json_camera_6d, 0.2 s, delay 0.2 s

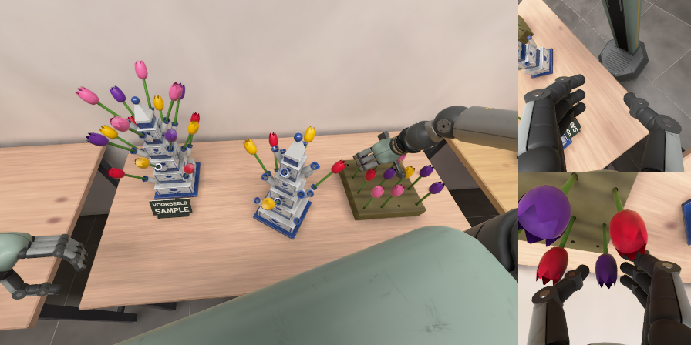R 392 -47 822, -18 22 96, -91 34 -25, 44, tips 0 -31 145, 23 30 146, 0 30 147, -23 30 147. L -413 216 482, 62 56 56, -60 79 -13, 55, tips 0 37 145, 23 -36 147, 0 -36 147, -23 -36 147. Base. Head -19 55. Camera 828, 0 -57 -82
{"right": {"position": [0.392, -0.047, 0.822], "rotation": [0.376, 0.916, -0.139, -0.909, 0.336, -0.245], "gripper": 0.044, "thumb": [0.000, -0.031, 0.145], "index": [0.023, 0.030, 0.146], "middle": [0.000, 0.030, 0.147], "ring": [-0.023, 0.030, 0.147]}, "left": {"position": [-0.413, 0.216, 0.482], "rotation": [0.511, 0.253, -0.821, -0.597, 0.792, -0.127], "gripper": 0.055, "thumb": [0.000, 0.037, 0.145], "index": [0.023, -0.036, 0.147], "middle": [0.000, -0.036, 0.147], "ring": [-0.023, -0.036, 0.147]}, "base": [0.000, 0.000, 0.000], "head": [-0.330, 0.967]}

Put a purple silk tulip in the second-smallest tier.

{"right": {"position": [0.391, -0.045, 0.821], "rotation": [0.376, 0.916, -0.138, -0.909, 0.336, -0.246], "gripper": 0.028, "thumb": [0.000, -0.023, 0.145], "index": [0.023, 0.021, 0.146], "middle": [0.000, 0.020, 0.147], "ring": [-0.023, 0.021, 0.147]}, "left": {"position": [-0.413, 0.216, 0.482], "rotation": [0.511, 0.253, -0.821, -0.597, 0.792, -0.127], "gripper": 0.055, "thumb": [0.000, 0.038, 0.145], "index": [0.023, -0.036, 0.147], "middle": [0.000, -0.036, 0.147], "ring": [-0.023, -0.035, 0.147]}, "base": [0.000, 0.000, 0.000], "head": [-0.330, 0.967]}
